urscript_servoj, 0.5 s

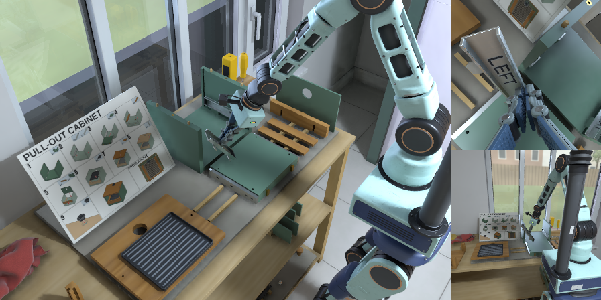R joints -8 26 9 123 -30 5 -20, 537 146 178, 43 14 -89, 82 -47 33, 2. Torso joints 423. Base. Camera -150 958 1119, 47 -56 -68, -77 -64 0
servoj([-0.1403, 0.4525, 0.1515, 2.1406, -0.5180, 0.0908, -0.3419])
rq_move(251)
set_torso([0.423])
set_base([0.000, 0.000, 0.0000])

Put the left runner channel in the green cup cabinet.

servoj([0.0489, 0.6135, 0.0554, 2.1775, -0.9107, -0.5163, -0.6859])
rq_move(255)
